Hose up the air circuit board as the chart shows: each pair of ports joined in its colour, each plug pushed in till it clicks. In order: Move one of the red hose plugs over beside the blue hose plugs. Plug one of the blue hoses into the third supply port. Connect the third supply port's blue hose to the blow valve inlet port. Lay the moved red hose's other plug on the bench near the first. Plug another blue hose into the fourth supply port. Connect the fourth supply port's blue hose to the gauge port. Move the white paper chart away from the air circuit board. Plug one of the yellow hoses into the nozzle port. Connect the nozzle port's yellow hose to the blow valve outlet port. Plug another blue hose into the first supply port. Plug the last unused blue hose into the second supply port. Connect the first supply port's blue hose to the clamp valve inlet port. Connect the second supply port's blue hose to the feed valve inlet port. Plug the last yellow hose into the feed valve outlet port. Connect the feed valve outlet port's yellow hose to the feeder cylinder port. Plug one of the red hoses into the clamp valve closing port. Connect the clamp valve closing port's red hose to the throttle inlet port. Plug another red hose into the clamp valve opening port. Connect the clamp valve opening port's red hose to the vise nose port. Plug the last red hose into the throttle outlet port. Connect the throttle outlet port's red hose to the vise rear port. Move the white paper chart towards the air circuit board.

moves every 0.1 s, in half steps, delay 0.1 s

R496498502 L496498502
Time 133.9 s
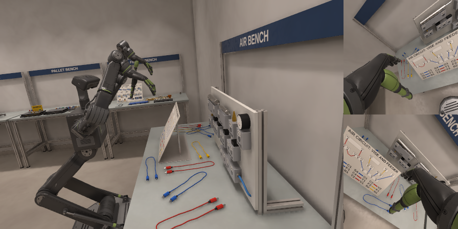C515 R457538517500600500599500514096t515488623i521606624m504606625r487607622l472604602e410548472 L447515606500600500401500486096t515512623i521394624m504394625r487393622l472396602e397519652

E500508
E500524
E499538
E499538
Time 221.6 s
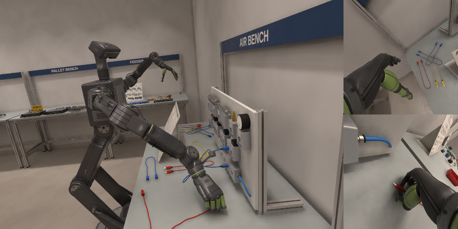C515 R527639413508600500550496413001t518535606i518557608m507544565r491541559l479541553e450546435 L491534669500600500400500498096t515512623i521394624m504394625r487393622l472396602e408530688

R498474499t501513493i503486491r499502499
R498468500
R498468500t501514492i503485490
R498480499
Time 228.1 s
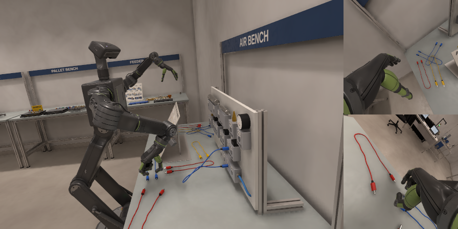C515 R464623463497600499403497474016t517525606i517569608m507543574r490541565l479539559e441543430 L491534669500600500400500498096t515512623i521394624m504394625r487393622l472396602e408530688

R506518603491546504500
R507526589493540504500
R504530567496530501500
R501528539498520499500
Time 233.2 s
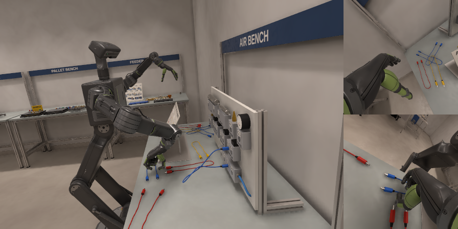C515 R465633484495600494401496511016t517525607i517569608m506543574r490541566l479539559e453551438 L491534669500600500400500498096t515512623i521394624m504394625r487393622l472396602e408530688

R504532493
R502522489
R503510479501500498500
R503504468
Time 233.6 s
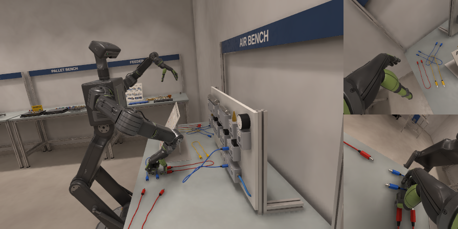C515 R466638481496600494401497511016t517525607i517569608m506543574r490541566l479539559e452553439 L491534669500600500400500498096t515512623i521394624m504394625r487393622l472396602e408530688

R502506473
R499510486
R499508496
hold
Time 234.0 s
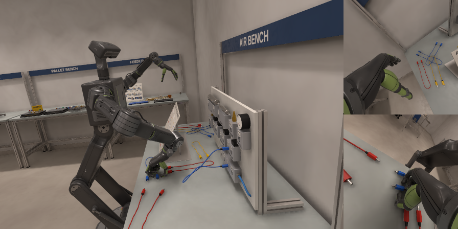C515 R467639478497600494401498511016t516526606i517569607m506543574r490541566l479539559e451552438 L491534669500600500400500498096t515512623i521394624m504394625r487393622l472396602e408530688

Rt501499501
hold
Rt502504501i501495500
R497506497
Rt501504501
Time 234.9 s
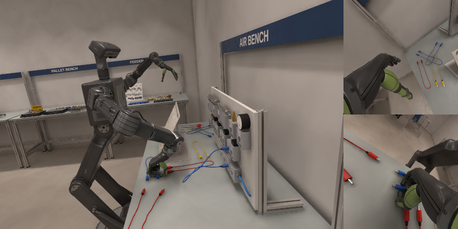C515 R467639478497600494401498511008t517530606i518561607m506543574r490541566l479539559e451552438 L491534669500600500400500498096t515512623i521394624m504394625r487393622l472396602e408530688

R498502499t501504501
R498494499i501495501
R498486499t501503499i501497498m500500499r500500499
R498478499t501512493i502489492m500500497r500500497l500500498
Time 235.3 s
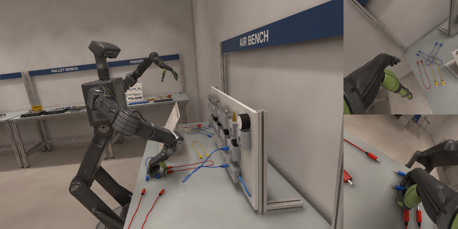C515 R467638478497600494401497511004t518532607i519558609m507543574r490541566l479539559e451552437 L491534669500600500400500498096t515512623i521394624m504394625r487393622l472396602e408530688

R498470499t502520488i504482486l501500497
R498470499t502520487i504482487m500500497r500500497
R498480500t502521488i504481487m500500497r500500497l501501497
Rm500500497r500500497
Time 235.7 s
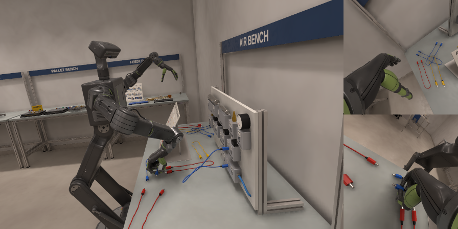C515 R467633477497600494401498511000t518535605i519557607m507543570r490541562l479539556e450550436 L491534669500600500400500498096t515512623i521394624m504394625r487393622l472396602e408530688

Rt502520489i504480487m500500497r500500497l500500498
Rm500500497r500500497l500500498
R500496498500498500500t502518490i504481488m500500497l500500498
R501476494499494496500t501514492i503485491m500500497r500501497l500501498
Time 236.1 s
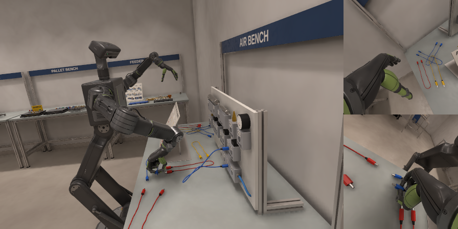C515 R467633477497600494401497510000t518535605i519557608m507543567r490540559l479540553e450550436 L491534669500600500400500498096t515512623i521394624m504394625r487393622l472396602e408530688

R503454487500490490500t500512494i502487493m500500497l500501498
R509430471504484483500t500510495i502489494m500501498
R514414457507480478500t500508495i501490494m500501498r499501499l500501499
R520408446510478475500t501508496i500491495m500501499l500501499
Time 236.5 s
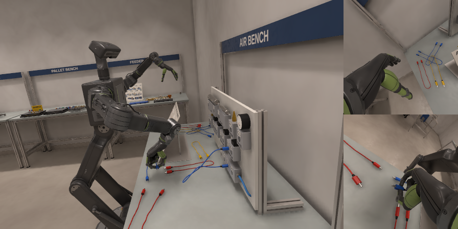C515 R470619472509600497400509499001t517535606i518557608m507544564r490541557l478541551e442542430 L491534669500600500400500498096t515512623i521394624m504394625r487393622l472396602e408530688

R527410440512476472500t501507496m500501499
R532416437514474472500i502492496r500501499
R536422436516474473500t500506497
R541426432518474473500i500493496
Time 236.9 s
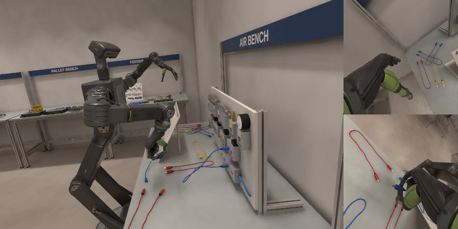C515 R477601460528595511406530483002t517534606i520557608m507545563r490543556l478542551e426536423 L491534669500600500400500498096t515512623i521394624m504394625r487393622l472396602e408530688

R550432433518474471500t501506497
R558442433520472471500
R568454434519470469500
R580476440518468465500
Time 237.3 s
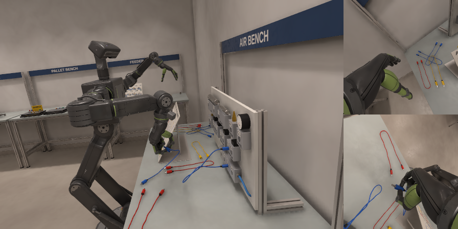C515 R490588446544584532420553471002t518534606i519557608m507545563r490543556l478542551e418534421 L491534669500600500400500498096t515512623i521394624m504394625r487393622l472396602e408530688

R589498450516466463500
R592524465513464462500
R592548482510464463500
R585564496506468464500e539508509
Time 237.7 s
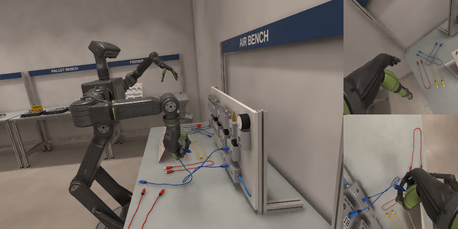C515 R508590439552568551443572462002t518534606i519557608m507545563r490543556l478542551e421535422 L491534669500600500400500498096t515512623i521394624m504394625r487393622l472396602e408530688

R580572507504472464500e546514512
R574578517504474466500e547520515
R569584522503474468500
R568582527503476470500
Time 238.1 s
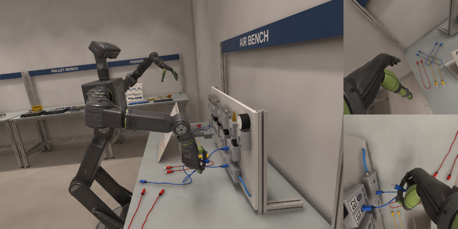C515 R527607441555551566475586455002t518534606i519557608m507545563r490543556l478542551e434540426 L491534669500600500400500498096t515512623i521394624m504394625r487393622l472396602e408531688

R567580529504476472500
R556566526503480479500
R544548520505486485500
R528528516504490491500
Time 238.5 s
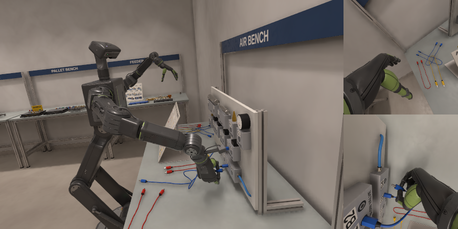C515 R540620446551540576496589456002t518534606i519557608m507545563r490543556l478542551e445550433 L491534669500600500400500498096t515512623i521394624m504394625r487393622l472396602e408530688

R514514509503494495500
R507504504
hold
R500498500
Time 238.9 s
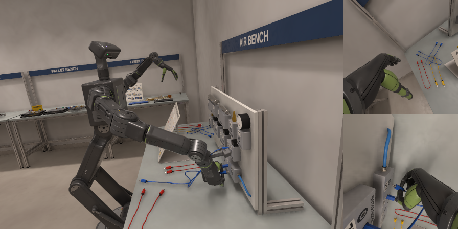C515 R542622447550538578499590457002t518534606i519557608m507545563r490543556l478542551e448553436 L491534669500600500400500498096t515512623i521394624m504394625r487393622l472396602e408530688

hold
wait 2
R501500498
R503502495
R505502495
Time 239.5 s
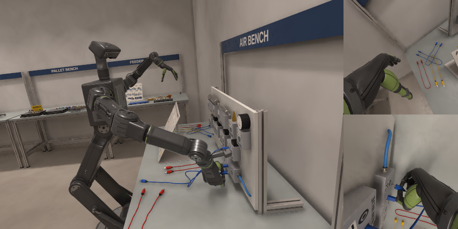C515 R543623447550538578499590457002t518534606i519557608m507545563r490543556l478542551e449553436 L491534669500600500400500498096t515512623i521394624m504394625r487393622l472396602e408530688

R506500499
R504498501
R504496499
R506496499
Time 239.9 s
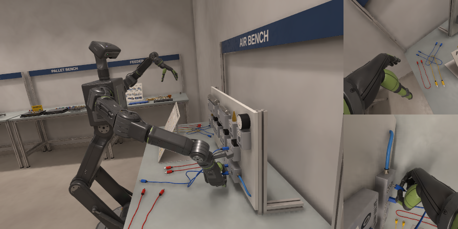C515 R544623447550538578499590457002t518534606i519557608m507545563r490543556l478542551e451554438 L491534669500600500400500498096t515512623i521394624m504394625r487393622l472396602e408530688

R506496501
R504496499
hold
R501494496
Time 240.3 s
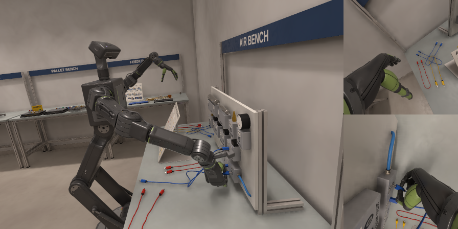C515 R545623446550538578499590457002t517534606i519557608m507545563r490543556l478542551e452554439 L491534669500600500400500498096t515512623i521394624m504394625r487393622l472396602e408530688

R501492494
R500490490500500498500
R500490490
R500490490
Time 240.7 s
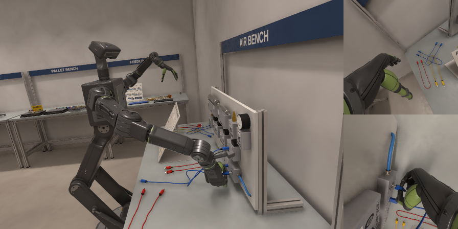C515 R545622445550538578499590456002t517534606i519557608m507545563r490543556l478542551e451554438 L491534669500600500400500498096t515512623i521394624m504394625r487393622l472396602e408530688

R499490488
R501490487
R502492489
hold
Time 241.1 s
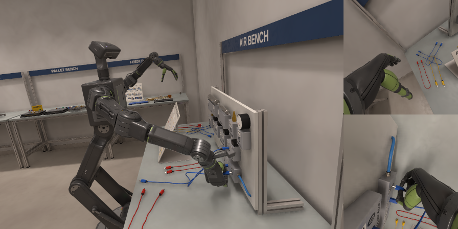C515 R545621444550538578499590456002t516534606i519557608m507545563r490543556l478542551e452554439 L491534669500600500400500498096t515512623i521394624m504394625r487393622l472396602e408530688

R501494494
hold
hold
hold
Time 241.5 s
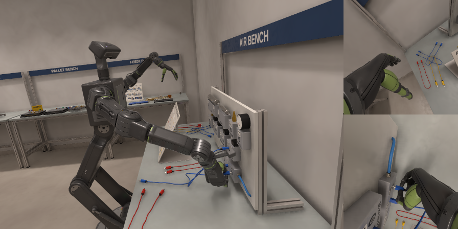C515 R545621443550538578499590456003t516534607i519557608m507545563r490543556l478542551e452554439 L491534669500600500400500498096t515512623i521394624m504394625r487393622l472396602e408530688

hold
hold
hold
hold
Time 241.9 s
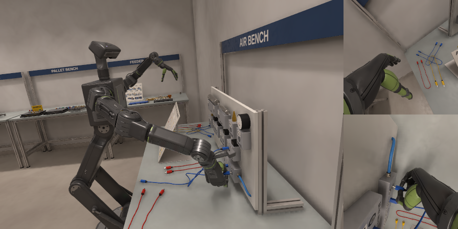C515 R545621443550538578499590456003t516534607i519557608m507545563r490543556l478542551e452554439 L491534669500600500400500498096t515512623i521394624m504394625r487393622l472396602e408530688

hold
hold
hold
hold
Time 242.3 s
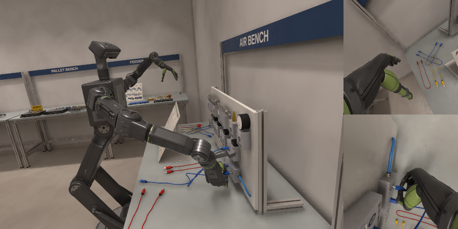C515 R545621443550538578499590456003t516534607i519557608m507545563r490543556l478542551e452554439 L491534669500600500400500498096t515512623i521394624m504394625r487393622l472396602e408530688

hold
hold
Rt503507496i500494497
hold
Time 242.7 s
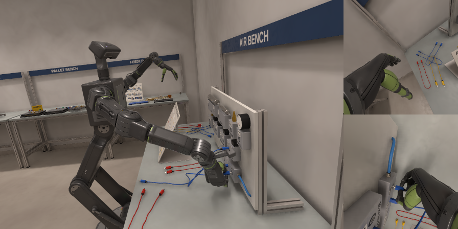C515 R545621443550538578499590456003t516534607i519557608m507545563r490543556l478542551e452554439 L491534669500600500400500498096t515512623i521394624m504394625r487393622l472396602e408530688

hold
hold
hold
hold
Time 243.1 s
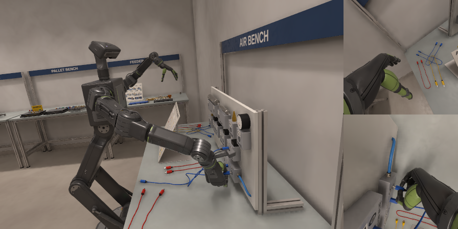C515 R545621443550538578499590456003t517534606i518557608m507545563r490543556l478542551e452554439 L491534669500600500400500498096t515512623i521394624m504394625r487393622l472396602e408530688

R500496498t503509495i502492495m500500501
Rt503516491i503485491r500500501l501499501
R505496497t505521486i505480486
R510494498t504522485i504480485
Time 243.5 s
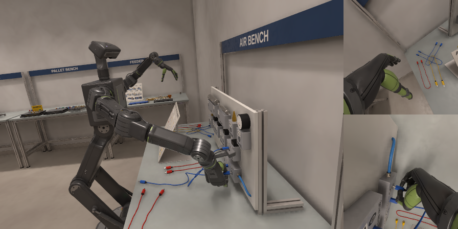C515 R545621443550538578499590456002t517534606i519557609m507545563r490542557l479541551e452554439 L491534669500600500400500498096t515512623i521394624m504394625r487393622l472396602e408530688

R514494499t505523485i505478485r500501499l500501500
R516494498m500500499
R516494500
R518494500
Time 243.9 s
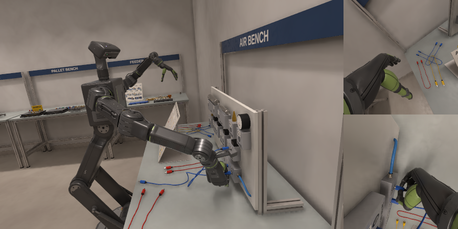C515 R546621443549539578499590456002t516534607i518557609m507545563r490543556l478542551e455555441 L491534669500600500400500498096t515512623i521394624m504394625r487393622l472396602e408530688

hold
hold
hold
hold
R506496501t503513493i503488493
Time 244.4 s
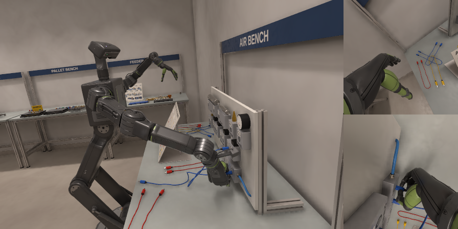C515 R547621443550538578499590456002t516534607i518557609m507545563r490543556l478542551e456555442 L491534669500600500400500498096t515512623i521394624m504394625r487393622l472396602e408530688

R500496502t499500500i500499500
R490498502t499498500i498502500
R476498502t499495501i494503499
R464500505t500492501i497508498m500499503r500499502l500499501
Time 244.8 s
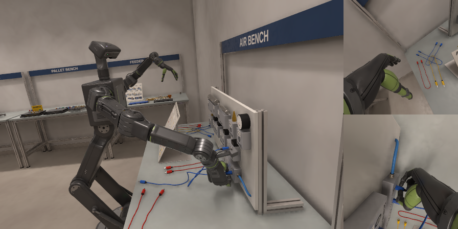C515 R546621444550538578499590456006t516532607i518559610m507545563r490543556l478542551e452554439 L492534669500600500400500498096t515512623i521394624m504394625r487393622l472396602e408530688

R466498502t501492501i498508498m500499506r500498505l501498505
R480496501t501498499i499505498r500499504l500499503
R492498500t501502499i500501500m500500506r500497504l501498505
Ri500499500m500500506r500498504l500499504
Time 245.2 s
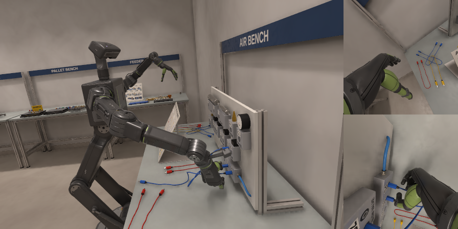C515 R541621444550538578499590456014t517527607i517566608m507544569r490541561l478540555e447552435 L491534669500600500400500498096t515512623i521394624m504394625r487393622l472396602e408530688

hold
Rt501505500i501495500m500500503r500500504l500500503
Rt501509500
Rt500508500i500495500
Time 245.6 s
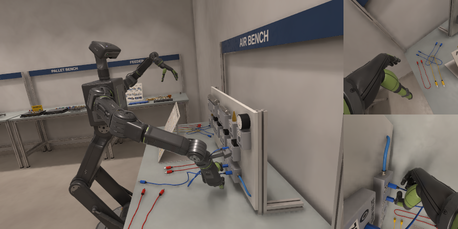C515 R541621444550538578499590456006t518532607i518563608m507544574r490540566l478539560e447552435 L491534669500600500400500498096t515512623i521394624m504394625r487393622l472396602e408530688

Rt500501500i501495500
Rt500499500
Rt500499500i501497500
Rt500502500i500498500
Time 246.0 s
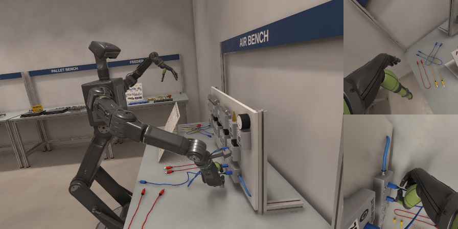C515 R541621444550538578499590456002t518534607i519558608m507544574r490540566l478539560e447552435 L491534669500600500400500498096t515512623i521394624m504394625r487393622l472396602e408530688

Rt500500499i500498499
Rt501506496i501493496m500500498r500501498l501500498
Rt500501499i500498499m499500500r500501500l501500499
Rt500506498i500495498m500500498r500501498l500500498
R504498501t499500502i499503502m500500502r500500501l500500501
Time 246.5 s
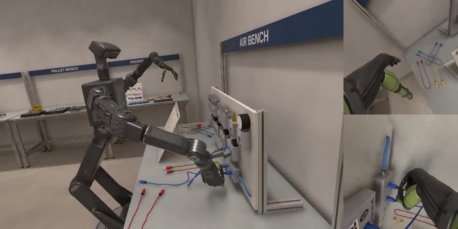C515 R541621444550538578499590456000t518538605i519554606m506544573r490541565l479539559e447552435 L491534669500600500400500498096t515512623i521394624m504394625r487393622l472396602e408530688

R511498502
R517498502i499504502m500500502
R515498503t500499501
R513498501
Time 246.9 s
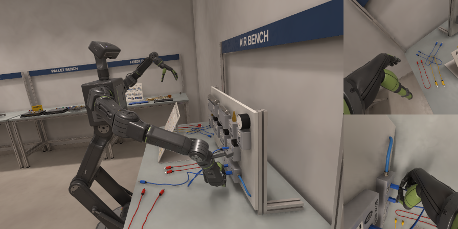C515 R543621444550538578499590456000t516537606i519556608m507544575r490540566l479539560e450553437 L491534669500600500400500498096t515512623i521394624m504394625r487393622l472396602e408530688

R515496501t502499501
hold
R513496501
R500496502
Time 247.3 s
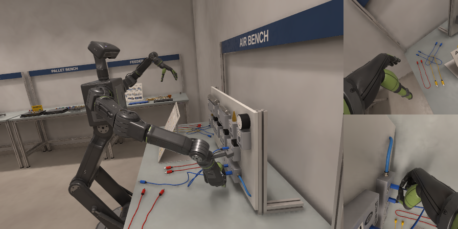C515 R543621444550538578499590456000t516537606i519557608m507544575r490540566l479539560e451554438 L490534669501600500400501498096t515512623i521394624m504394625r487393622l472396602e408530688

R490496502
R490498502t503499501
hold
R494498499t501500500i500499499
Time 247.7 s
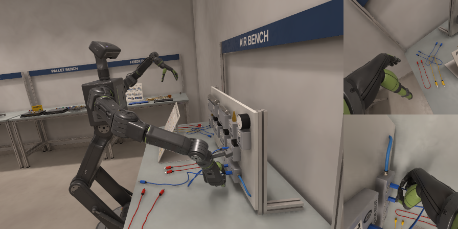C515 R543621444550538578499590456000t518537607i518558609m507544575r490540566l479539560e449553436 L491534669500600500400500498096t515512623i521394624m504394625r487393622l472396602e408530688

hold
R496496499t499495499i499505499
R493482498503506503500t499490500i499510500
R485464495504514509500t499491500i499510500
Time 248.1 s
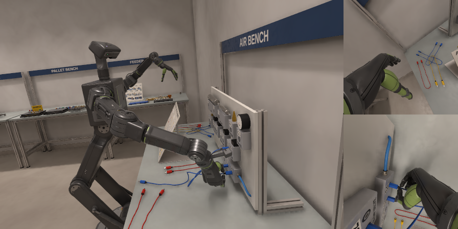C515 R542620444551538577498590457006t518532607i518562608m507544575r490540566l479539560e448552435 L491534669500600500400500498096t515512623i521394624m504394625r487393622l472396602e408530688

R467452491510526516500t499494500
R452450489516536523500
R444460489519540526500
R442470491521540528500
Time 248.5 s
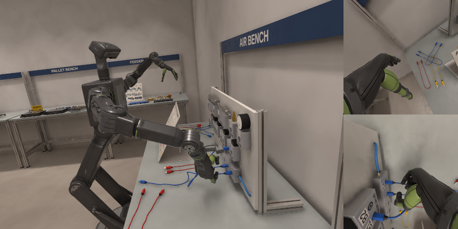C515 R533611441563540567475592470014t517526607i517568608m507544575r490540566l479539560e438544428 L491534669500600500400500498096t515512623i521394624m504394625r487393622l472396602e408530688

R445478495523542527500
R446482497521542526500
R446488499521542526500
R447490500521542526500
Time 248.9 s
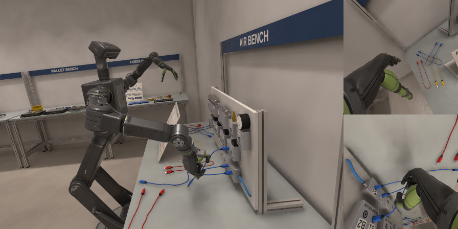C515 R522607440574544552451587496015t517526607i517568608m507544575r490540566l479539560e428540424 L491534669500600500400500498096t515512623i521394624m504394625r487393622l472396602e408530688

R448492504521542526500
R448494506519542526500
R449498510519542526500
R450500514521542526500
